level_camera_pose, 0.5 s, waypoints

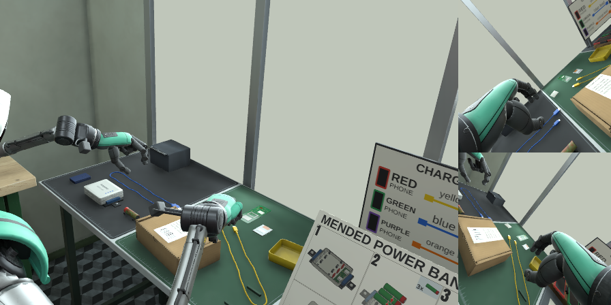R 3 563 846, 10 91 41, 24 -42 87, 40, tips 15 19 124, 24 74 125, 6 74 125, -10 40 66, -21 39 60. L -249 562 1156, 40 89 20, -79 45 -42, 40, tips 14 -19 124, 24 -74 125, 6 -75 125, -10 -40 66, -22 -39 59. Base. Camera 751, 2 40 92, 100 -5 0
R501641462510591541524458587040t500500500i500500500m500500500r500500500l500500500 L438640539540589520421545458040t500500500i500500500m500500500r500500500l500500500 B500500500

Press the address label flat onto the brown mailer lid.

done
